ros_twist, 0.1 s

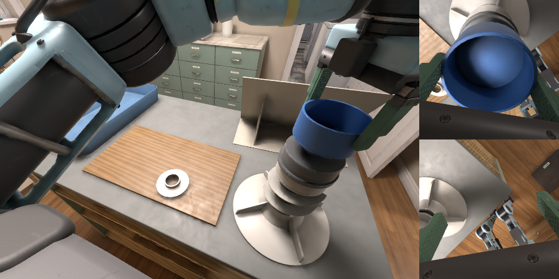R 439 -332 308, 0 0 -100, -57 -82 0, 110. L 485 -67 323, 0 1 -100, -81 -58 0, 99. Base. Head 23 42. Camera 204 32 479, 69 28 -67, 38 -92 0

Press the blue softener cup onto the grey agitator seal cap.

right_twist: {linear: {x: 0.000, y: 0.000, z: 0.000}, angular: {x: 0.00, y: 0.00, z: 0.00}}
right_gripper: {position: 0.110}
left_twist: {linear: {x: 0.000, y: 0.000, z: -0.022}, angular: {x: 0.00, y: 0.00, z: 0.00}}
left_gripper: {position: 0.090}
cmd_vel: {linear: {x: 0.000, y: 0.000}, angular: {z: 0.00}}
head: {pan: 0.00, tilt: 0.00}
